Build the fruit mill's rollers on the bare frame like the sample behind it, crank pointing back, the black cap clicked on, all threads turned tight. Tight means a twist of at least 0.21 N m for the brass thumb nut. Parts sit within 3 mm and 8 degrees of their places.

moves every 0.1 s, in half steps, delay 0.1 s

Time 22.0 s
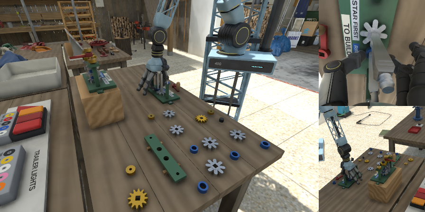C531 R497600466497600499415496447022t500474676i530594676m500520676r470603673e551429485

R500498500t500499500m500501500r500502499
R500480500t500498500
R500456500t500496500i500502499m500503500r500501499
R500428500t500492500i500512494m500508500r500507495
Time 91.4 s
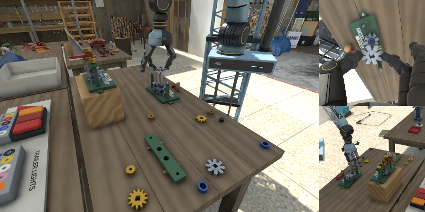C531 R503566455500600500401500487042t500466676i530595677m500531677r470594677e582417486

R502532501
R502536501
R502546501
R500554500
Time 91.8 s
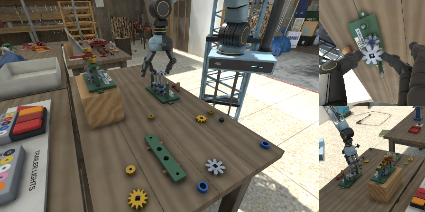C531 R504572455500600500401500487042t500466676i530595677m500532677r470594677e578418483

R499556502
R499548502
R502536501
R502522501
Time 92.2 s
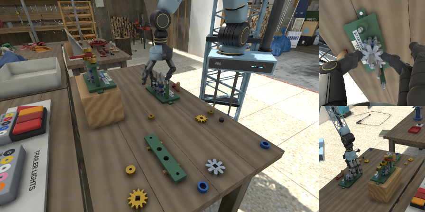C531 R504583455500600500401500487042t500466676i530595677m500532678r470594677e570422478

hold
hold
hold
R499500502t500507498m500489497
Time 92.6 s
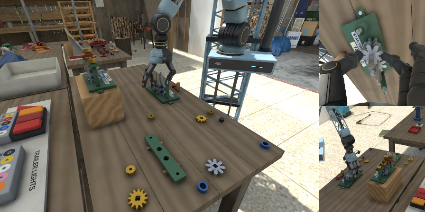C531 R504586455500600500401500487042t500466676i530595677m500532678r470594677e569423476

R499502502t500499500m500499500
R500500500m500501500
R500496500
R500478500t500499500m500501500
R503454499t500499500
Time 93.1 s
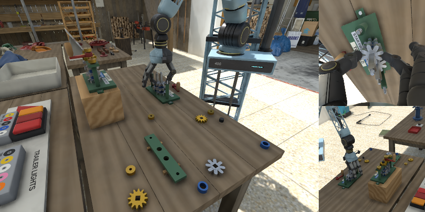C531 R504586455500600500401500487046t500464676i530595677m500534678r470594677e569423476

R512428488t500495500i500502499m500504500r500502499
R525418474t500494500i500516491m500505500r500516491
R544434452i500517491r500523487
R560460435501498498500i500516490r500522486
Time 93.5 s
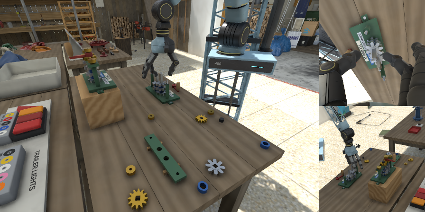C531 R507571452499600500401499487054t500460676i530603672m500538678r470603672e579418482

R570488422i500515489r500514490
R574506419i500513490m500501500
R573518421r500505496
R573520421i500504496r500504497
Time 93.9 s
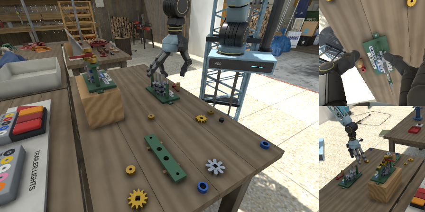C531 R522569436500600501401500487057t500459676i530622659m500539678r470621660e587416483

R573520421498498499500
R573518421i500501499
R573518421
R571518420
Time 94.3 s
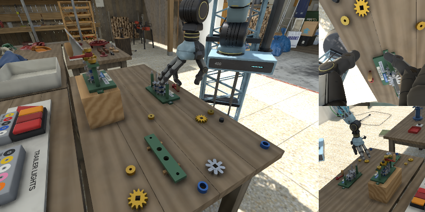C531 R537573420500600501401500486057t500459676i530624657m500539678r470624657e590417477

R573518421
R573518421498498499500
R573518421
R573518421
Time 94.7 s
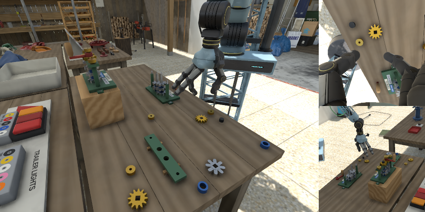C531 R552577404500600500401500485057t500459676i530625657m500539678r470624657e593420468

R573518421
R573518421500498500500
R573518421
R573518421
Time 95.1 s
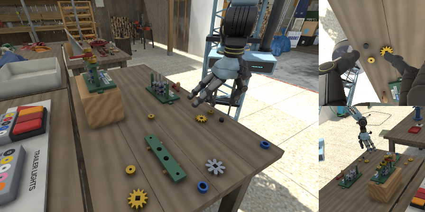C531 R567581387500600501401500484057t500459676i530625657m500539678r470624657e597423458

R573518421
R573520421498498499500
R573520421e518528451
R570520422
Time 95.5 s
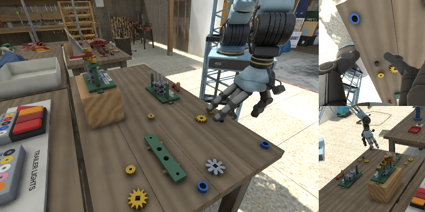C531 R583585371500600501401500483057t500459676i530625657m500539678r470624657e602428446

R565526428
R559536437
R538544460
R517542481
